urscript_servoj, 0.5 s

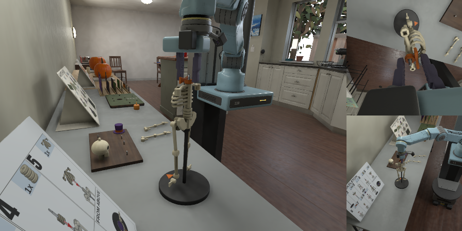R joints 43 60 -15 38 -17 99 -23, 531 -512 309, 0 0 -100, -87 -50 0, 31. Torso joints 573. Camera 931 -744 363, -86 40 -31, 41 91 2
servoj([0.7516, 1.0453, -0.2554, 0.6711, -0.3053, 1.7332, -0.3964])
rq_move(145)
set_torso([0.573])

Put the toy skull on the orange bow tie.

servoj([0.7695, 0.9842, -0.3047, 0.5765, -0.3504, 1.8662, -0.3464])
